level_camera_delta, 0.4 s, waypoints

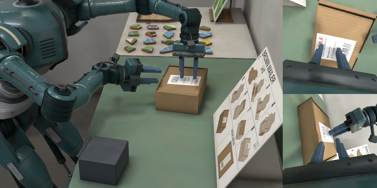R 45 703 1453, 91 21 37, 25 -97 -8, 33. L 162 716 1483, 0 99 -14, -97 3 25, 36. Base. Camera 814, 0 47 88, 100 1 0

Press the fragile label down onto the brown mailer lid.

R472470456500501500507 L481515506501500504512 B500500500
